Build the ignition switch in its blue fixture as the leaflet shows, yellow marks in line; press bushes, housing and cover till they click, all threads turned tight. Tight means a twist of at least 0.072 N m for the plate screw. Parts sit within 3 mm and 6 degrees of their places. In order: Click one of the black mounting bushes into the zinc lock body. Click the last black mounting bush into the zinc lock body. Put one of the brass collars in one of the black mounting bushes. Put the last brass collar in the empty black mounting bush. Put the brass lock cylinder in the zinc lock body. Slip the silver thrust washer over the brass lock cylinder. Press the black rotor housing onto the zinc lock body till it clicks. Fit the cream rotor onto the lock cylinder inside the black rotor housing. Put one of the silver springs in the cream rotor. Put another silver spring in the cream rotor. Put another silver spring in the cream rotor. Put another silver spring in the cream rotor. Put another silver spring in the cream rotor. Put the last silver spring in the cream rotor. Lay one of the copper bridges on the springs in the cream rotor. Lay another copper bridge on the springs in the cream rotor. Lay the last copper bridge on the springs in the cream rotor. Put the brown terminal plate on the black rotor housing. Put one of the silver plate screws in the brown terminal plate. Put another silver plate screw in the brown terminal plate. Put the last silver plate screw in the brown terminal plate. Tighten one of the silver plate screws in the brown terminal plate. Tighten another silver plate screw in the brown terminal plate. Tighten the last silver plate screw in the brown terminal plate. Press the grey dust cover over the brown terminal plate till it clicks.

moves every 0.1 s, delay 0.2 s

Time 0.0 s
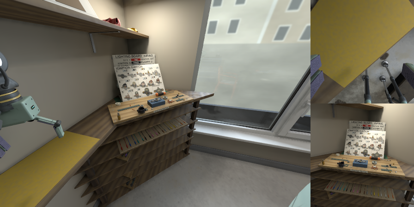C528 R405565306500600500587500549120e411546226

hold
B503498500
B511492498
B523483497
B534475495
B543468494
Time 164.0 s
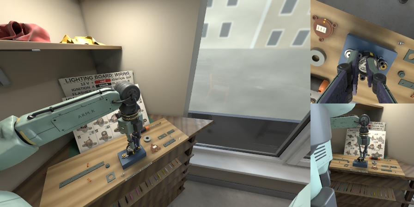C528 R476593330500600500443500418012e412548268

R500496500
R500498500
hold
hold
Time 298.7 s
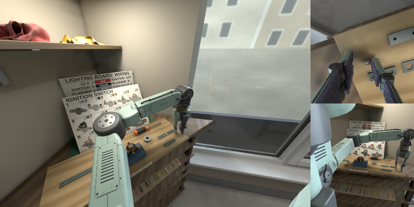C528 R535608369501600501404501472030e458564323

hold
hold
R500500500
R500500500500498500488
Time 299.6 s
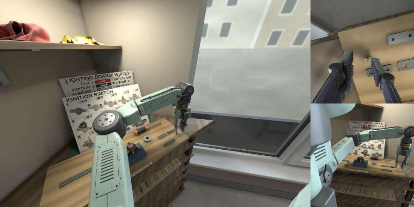C528 R535605369501600501408501460030e459562323

R499500501499451500500e502491498
R500500502500451500500
R500500501500451500500e501489497
R499500501500450500500
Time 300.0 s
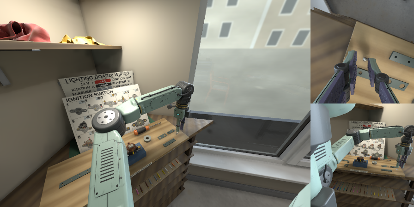C528 R535604369500600500451500413018e459559322

R499500501500450500500e500489496
R499501501500452499500
R500502502500453499500e500491496
R500504501500463500500
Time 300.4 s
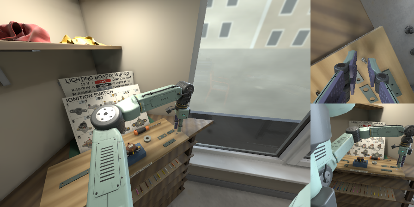C528 R534604370499600500518500402018e460555321

R500505500500473500500
R500504500500486500500
hold
hold
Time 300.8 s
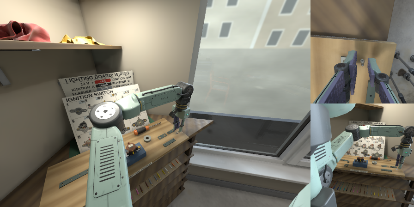C528 R534605370500600500566500425018e460552320

hold
R500504500500501500497
R500507500
R500510500
R500509500
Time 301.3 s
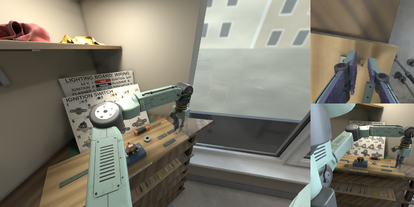C528 R534606370500600500569500428018e460552320

R500508500e499501500
R500505501e500499500
R500503500
R500502500
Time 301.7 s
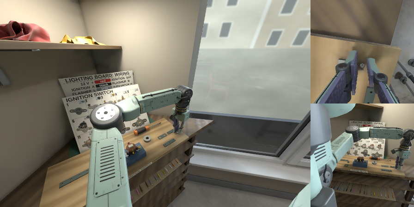C528 R534610370500600500569500428015e459554320

hold
hold
R500500500500500500493
hold
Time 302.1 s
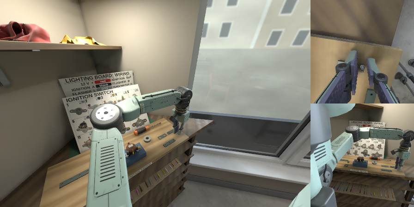C528 R534611370500600500569500428015e459554320

hold
hold
hold
hold
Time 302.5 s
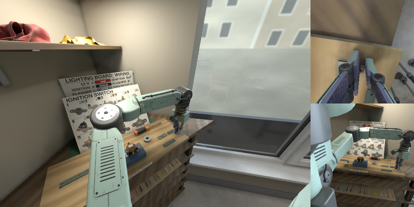C528 R534611370500600500569500428009e459554320

R500489500500500500497
R498477499
R489466495500495500500e493490493
R476461490500488500500e482491488
R459459482500479500500e467486477
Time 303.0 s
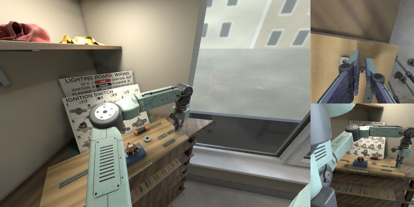C528 R534605370500600500569500428008e459553320

R446464477500473500500e457481466
R438476473499470500500e452484460
R436489472499469500500e449501462
R436498472499468500500e451508461
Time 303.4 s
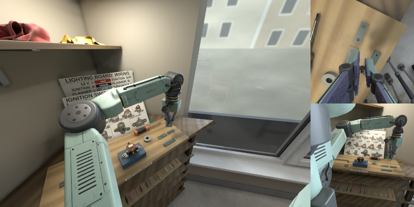C528 R516590362500600501588501452008e447547311

R437501473499468500500e455505455
R436501473499469500500e460499449
R437500473499470500500e465498447
R437500473499469500500e470498445
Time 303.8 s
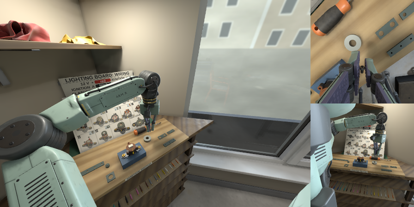C528 R490588351500600501600500495008e427547293

R436501472499468500500e474500444
R440503473499470500500e480501447
R448506477499474500500e485503454
R463516484499482501500
